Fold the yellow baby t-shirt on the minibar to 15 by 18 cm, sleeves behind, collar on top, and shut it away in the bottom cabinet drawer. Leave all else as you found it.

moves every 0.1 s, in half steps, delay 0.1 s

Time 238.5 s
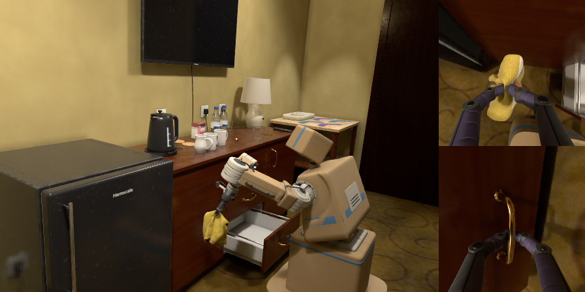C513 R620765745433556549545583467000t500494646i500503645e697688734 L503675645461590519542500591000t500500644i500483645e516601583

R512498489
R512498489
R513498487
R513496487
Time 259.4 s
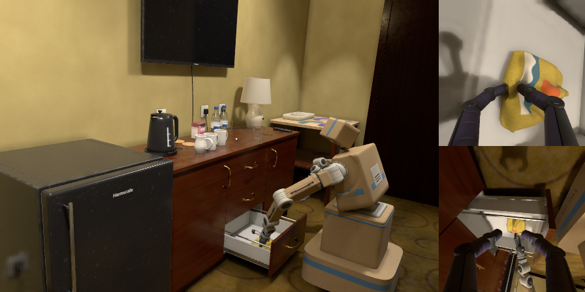C513 R650719824449582474570522432033t500475646i500525647e735662864 L575777749490585551536455582025t500521645i500479645e591669685

Lt500503500i500496500
Li500498500
Li500498501
hold
Li500497501
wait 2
Li500496501
L500492497
L498482493
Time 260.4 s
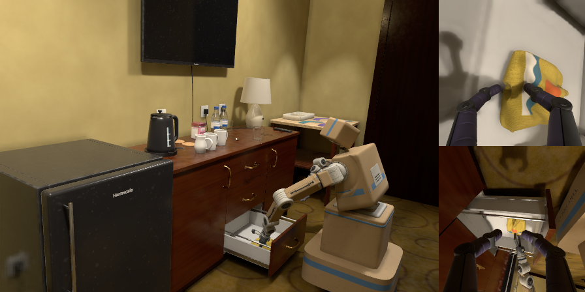C513 R650719824449582474570522432033t500475646i500525647e735662864 L575777749490585551536455582038t500529646i500474646e591669685

L497466490497498500500e491480480
L502454491492492501500i500501500e486472476
L508448496488486503500e483466486
L513448500485480503500
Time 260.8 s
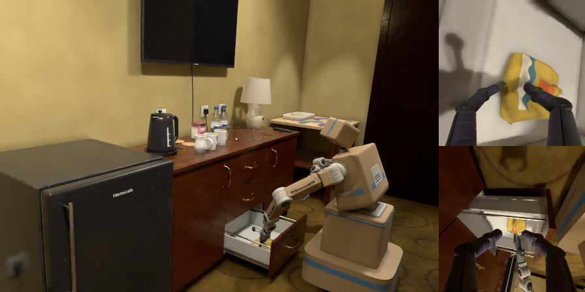C513 R650718824449582474570522432033t500475646i500525647e735662864 L575771748488587549534457584042t500528646i500470647e589664681

L515448504481476505500
L518454507478474505500
L521458512476474504500
L523462516478474505500
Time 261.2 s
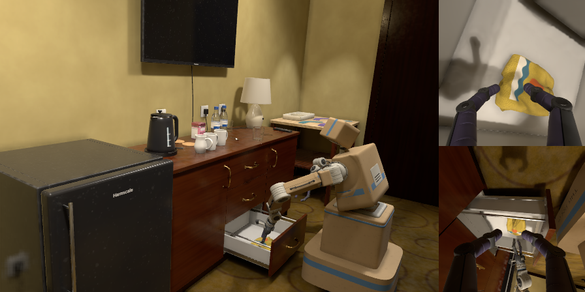C513 R650719824449582474570522432033t500475646i500525647e735662864 L577761748478591534520470593040t500528646i500471647e585658683

L527466521478474505500
L531468525478474505500
L536472529476474504500e527500611
L538474533476474504500e539498621
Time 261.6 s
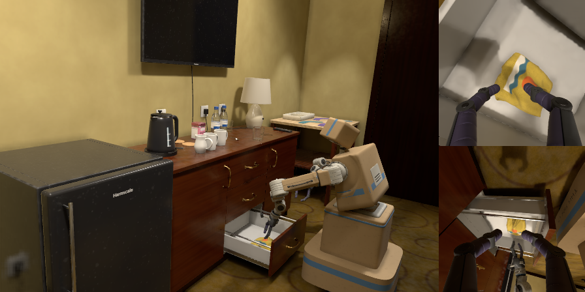C513 R650719824449582474570522432033t500475646i500525647e735662864 L583755751471594516503485599040t500528646i500471647e586657698

L538478533478476505500e546498613
L534486525483480505500e545496592
L523492516489486504500e533494562
Le518496532
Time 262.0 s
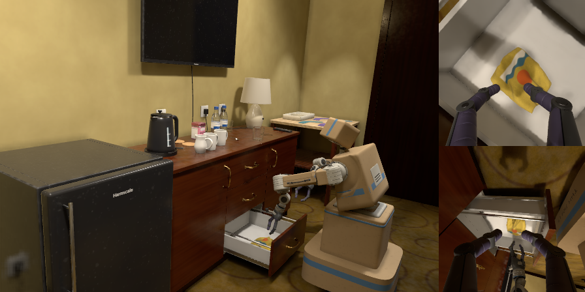C513 R650719824449582474570522432033t500475646i500525647e735662864 L590751757467594497487498599040t500528646i500471647e594656719

hold
hold
hold
L502496504504494495500t500508500i500493499
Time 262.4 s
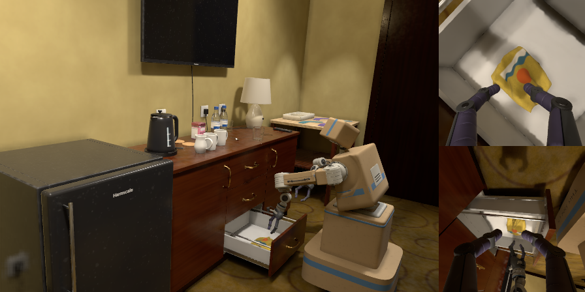C513 R650719824449582474570522432033t500475646i500525647e735662864 L591750758466594494484500599040t500528646i500471647e596655723

L500498510505488491500e497492500
L500500516508482486500e496488499
L502500520511478483500i500497500e495492493
L502502520513476480500
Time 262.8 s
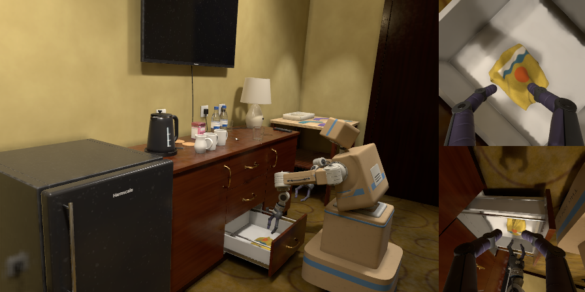C513 R650719825449582474570522432033t500475646i500525647e735662864 L591751760472596495476498597054t500536646i500466646e595654723

L502504520513474480500
L502508520513474480500
L504508521513476480500
L503510518513476480500
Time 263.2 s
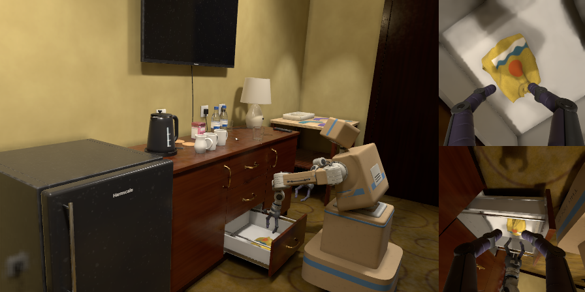C513 R650719825449582474570522432033t500475646i500525647e735662864 L592752765486599500458494591055t500536646i500465646e594654720

L503512518514476483500
L504514521515474481500
L505516519513474480500
L503518518513474480500
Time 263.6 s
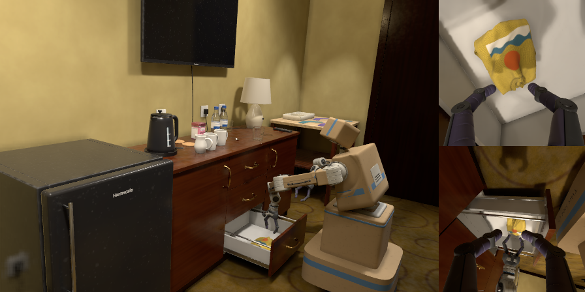C513 R650719824449582474570522432033t500475646i500525647e735662864 L593756770500600508441493581055t500536646i500464646e594658718

L505524519513474480500
L506534518513474480500
L506540518514476483500
L504536514511480486500
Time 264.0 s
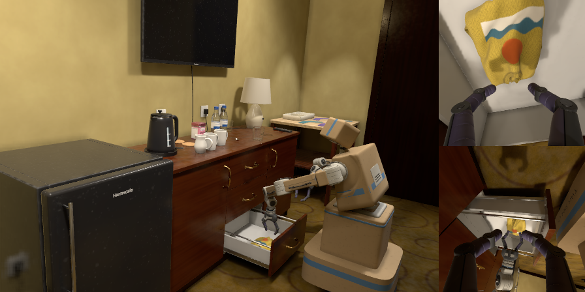C513 R650719825449582474570522432033t500475646i500525647e735662864 L594762774512598518426496567055t500536646i500464646e596663717

L505526509507486491500
L505512504
L502502501503498500500
hold
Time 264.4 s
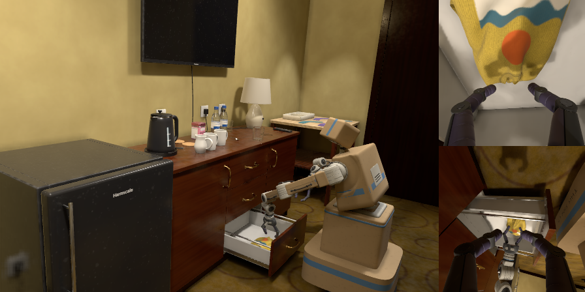C513 R650719824449582474570522432033t500475646i500525647e735662864 L595768777517595525419499559055t500536646i500464646e601668718

hold
hold
hold
L502496497
hold
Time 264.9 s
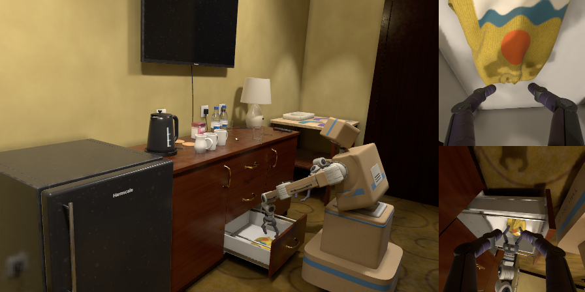C513 R650719824449582474570522432033t500475646i500525647e735662864 L595768777517595526419498559055t500536646i500464646e600668718

hold
hold
L501510498
L501524498
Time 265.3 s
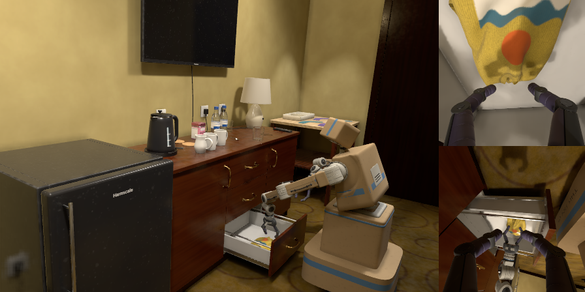C513 R650719824449582474570522432033t500475646i500525647e735662864 L595768777517595526419498559055t500536646i500464646e600668718

L501530498
L500526500
L502514501
hold
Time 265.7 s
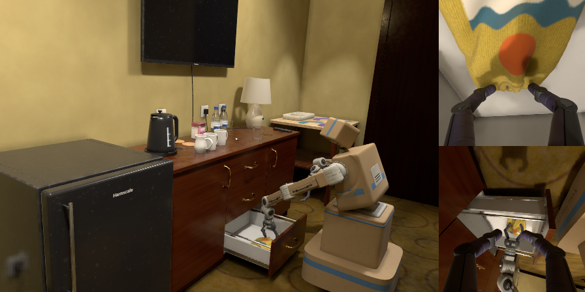C513 R650719825449582474570522432033t500475646i500525647e735662864 L595775777517595526419499559055t500536646i500464646e607672724

L502496497
hold
hold
L502498497
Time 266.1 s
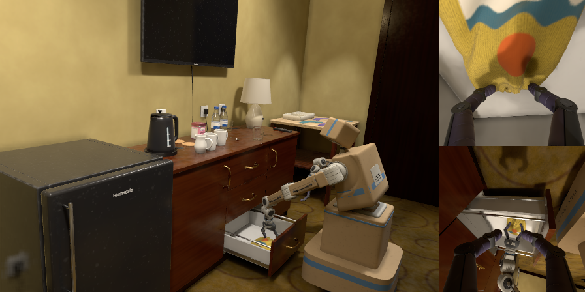C513 R650719824449582474570522432033t500475646i500525647e735662864 L595775777517595526419498559055t500536646i500464646e609672725

L502500497
L502502497
L502502497500498500500
L504502495
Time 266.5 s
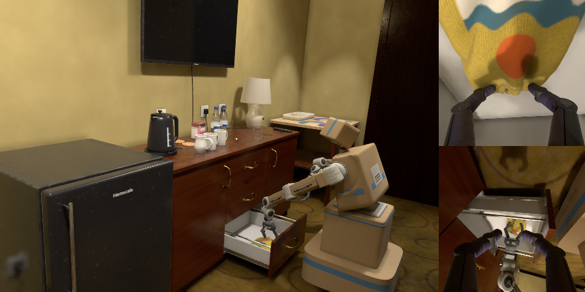C513 R650719824449582474570522432033t500475646i500525647e735662864 L595776777517595526419499559055t500536646i500464646e611673727

L504502495
L502502497
L502500497
L502500497
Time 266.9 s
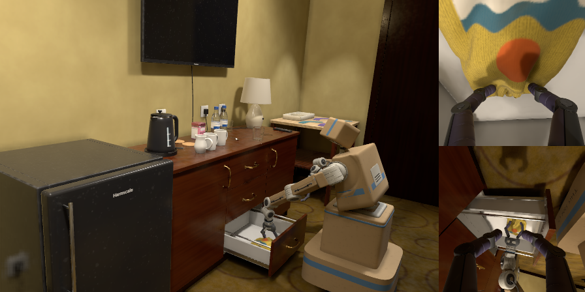C513 R650719825449582474570522432033t500475646i500525647e735662864 L595778777517595526419499558055t500536646i500464646e614674729

L502502497
L502502497
L502502497
L502502497
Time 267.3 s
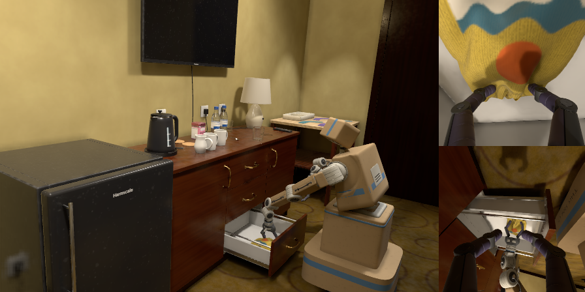C513 R650719825449582474570522432033t500475646i500525647e735662864 L595779777517595526419499558055t500536646i500465646e616675729

L502494497
hold
Li500500501
hold
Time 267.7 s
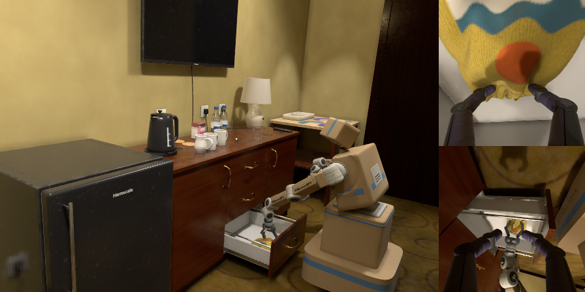C513 R650719824449582474570522432033t500475646i500525647e735662864 L595779777517595526419499558055t500536646i500464646e616675729

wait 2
Lt500505500i500494500
Lt500517500i500480500
Li500477499
Lt500511500i500478498
L502498497i500485498
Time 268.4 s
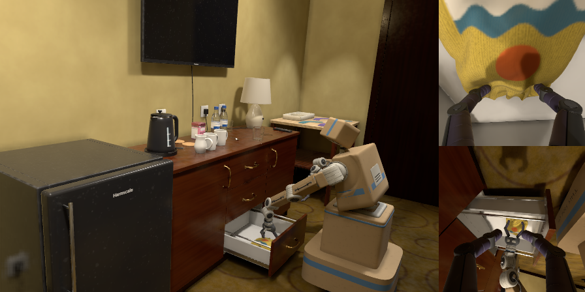C513 R650719825449582474570522432033t500475646i500525647e735662864 L595779778517595526419499558082t500550646i500451647e616675729

hold
L504496498i500496500
Li500499500
Lt500498500i500500501
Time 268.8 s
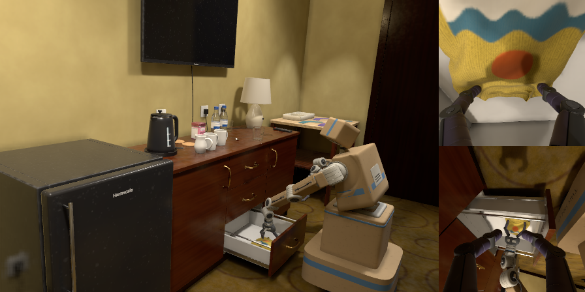C513 R650719824449582474570522432033t500475646i500525647e735662864 L595779778517595526419499558098t500552646i500438645e616675729

L502496497t500488500i500517502
Lt500477498i500536500
L502498497t500468495i500552494
L501498498i500542492
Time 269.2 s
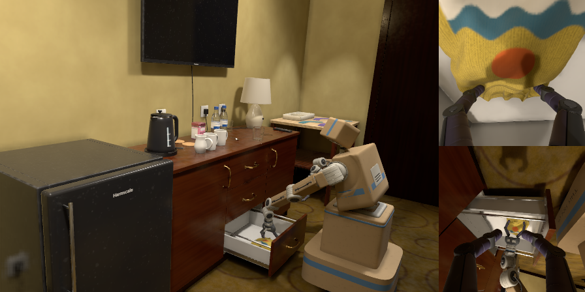C513 R650719824449582474570522432033t500475646i500525647e735662864 L595779778517595526419499558075t500541646i500450647e616675729

Lt500485497i500523494
L501494498t500485498i500511497
Lt500492501i500499502
L500496497t500497502i500495503
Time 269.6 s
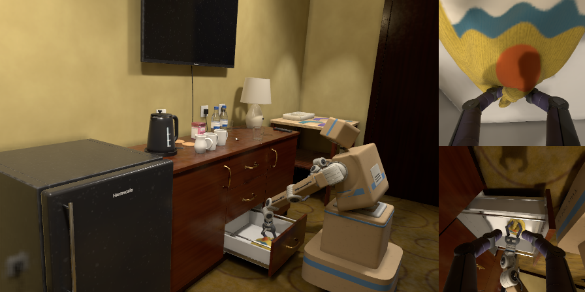C513 R650719824449582474570522432033t500475646i500525647e735662864 L595780778517595526419499558008t500515641i500490640e617676729

L501498498t500500502i500495503
Lt500500502i500496503
L502498497t500501502i500496502
hold
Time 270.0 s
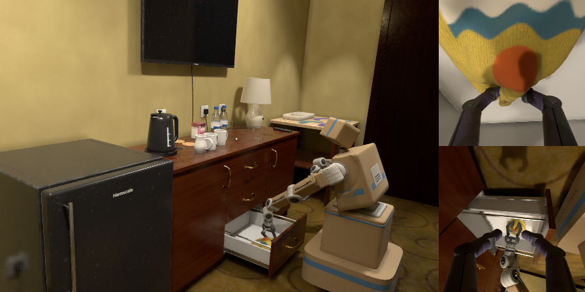C513 R650719824449582474570522432033t500475646i500525647e735662864 L595780778517595526419499558009t500511643i500485644e617676729

hold
Li500497502
Lt500503502
Li500496502
hold
L502494497
L504496495t500507502i500494502
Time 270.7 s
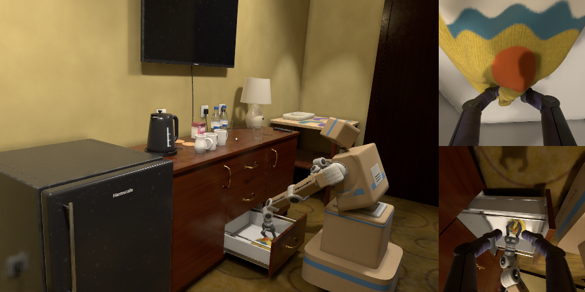C513 R650719824449582474570522432033t500475646i500525647e735662864 L594780778517595526419498558009t500510644i500484645e617676729

L507496495t500514502i500490502e485492493
Lt500519501i500488501e482492493
L505496494t500517501i500487501
Lt500513500i500489501
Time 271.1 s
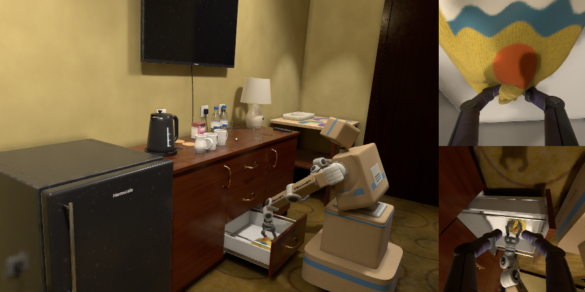C513 R650719824449582474570522432033t500475646i500525647e735662864 L595779779517595526419498558027t500522646i500478646e615675728

Lt500509500i500490501
Lt500506500i500492501
hold
Lt500496499i500506499
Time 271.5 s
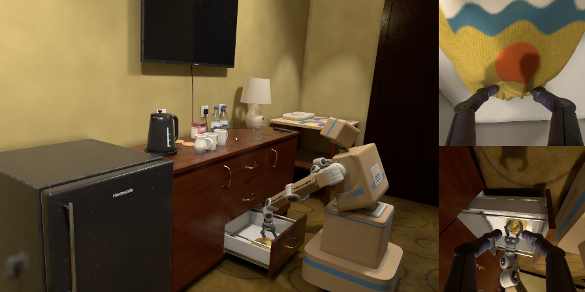C513 R650719824449582474570522432033t500475646i500525647e735662864 L595779778517595526419499558049t500535646i500469646e614674728

Lt500484497i500522495
Lt500474492i500536486
Lt500474491i500535484
Lt500485496i500518494
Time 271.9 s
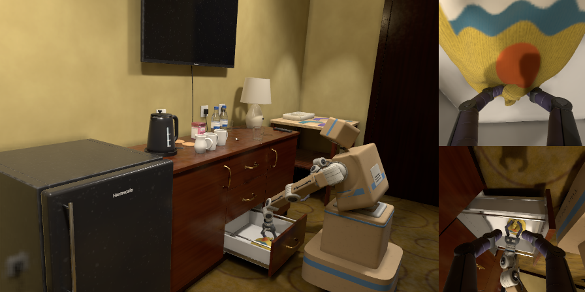C513 R650719825449582474570522432033t500475646i500525647e735662864 L595780778517595526419499558016t500520643i500487641e614675728

Lt500496502i500503503
Lt500500503i500499504
Li500498503
Lt500499501i500498502
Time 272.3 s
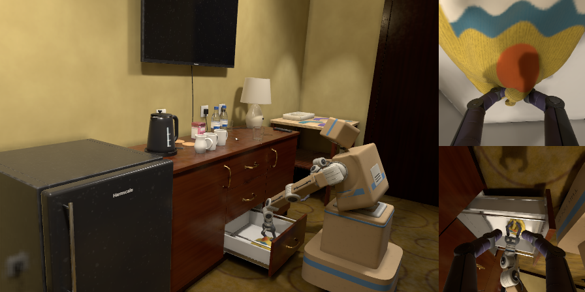C513 R650719825449582474570522432033t500475646i500525647e735662864 L595780778517595526419499558003t500514643i500494642e614675728

Lt500500501i500497502
hold
Lt500501501i500498502
Li500498501
Lt500502501i500498501
hold
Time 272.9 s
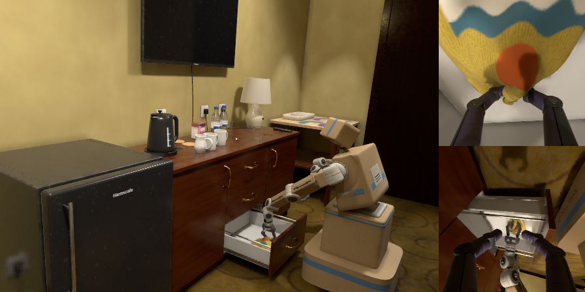C513 R650719824449582474570522432033t500475646i500525647e735662864 L595779778517595526419498558008t500514645i500490645e614674728

hold
Li500499501
hold
Li500499501
Lt500502501
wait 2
L504494495
L504490495e496498499
Le498498499
hold
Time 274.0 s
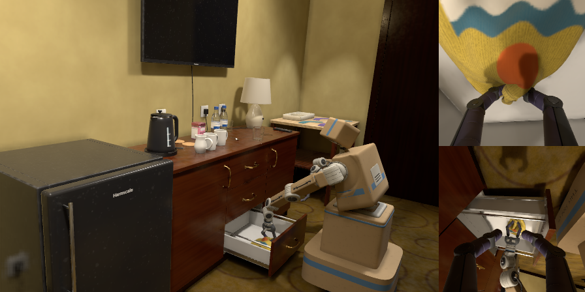C513 R650719824449582474570522432033t500475646i500525647e735662864 L595779778517595526419498558010t500515645i500489646e613674728

hold
hold
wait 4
L501492496
hold
